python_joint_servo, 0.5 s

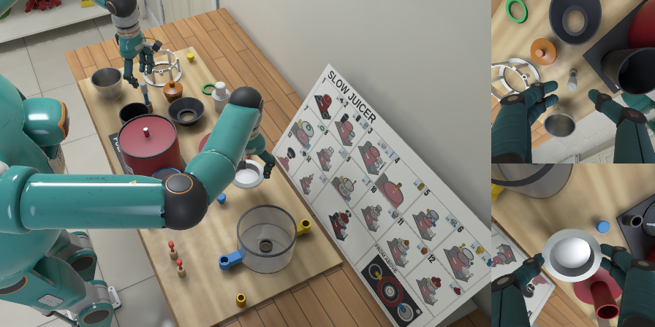R joints 83 48 -75 79 -92 82 78, 537 -185 94, 0 0 -100, -86 51 0, 80, tips 0 -51 146, 12 46 146, -12 47 147. L joints 80 68 -69 116 -91 87 -70, 412 218 149, 2 2 -100, -71 -71 -3, 45, tips 0 32 145, 12 -31 146, -12 -30 146. Torso joints 483. Base. Camera 217 -823 1007, 28 56 -78, 89 -45 0
right.servo_j([1.454, 0.845, -1.308, 1.375, -1.603, 1.438, 1.362])
right.gripper.move(0.080)
right.move_thumb(0.000, -0.051, 0.146)
right.move_index(0.012, 0.046, 0.146)
right.move_middle(-0.012, 0.047, 0.147)
left.servo_j([1.398, 1.193, -1.197, 2.020, -1.588, 1.510, -1.227])
left.gripper.move(0.045)
left.move_thumb(0.000, 0.032, 0.145)
left.move_index(0.012, -0.031, 0.146)
left.move_middle(-0.012, -0.030, 0.146)
torso.move(0.483)
base.move(0.000, 0.000, 0.000)

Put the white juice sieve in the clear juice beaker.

right.servo_j([1.522, 0.994, -1.281, 1.821, -1.535, 1.504, 1.682])
right.gripper.move(0.065)
right.move_thumb(0.000, -0.032, 0.145)
right.move_index(0.012, 0.032, 0.145)
right.move_middle(-0.012, 0.032, 0.146)
left.gripper.move(0.046)
left.move_thumb(0.000, 0.032, 0.146)
left.move_index(0.012, -0.031, 0.147)
left.move_middle(-0.012, -0.030, 0.147)
